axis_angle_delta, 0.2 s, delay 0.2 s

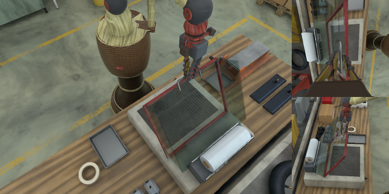R 498 426 469, 7 7 -99, -70 -70 -10, 17. Camera 985 345 1084, -50 -11 -86, -15 99 -4

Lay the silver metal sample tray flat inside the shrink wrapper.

position: 0.0 0.0 -0.2; rotation: 0.66 -0.75 0.02 0.8; gripper: 3.0
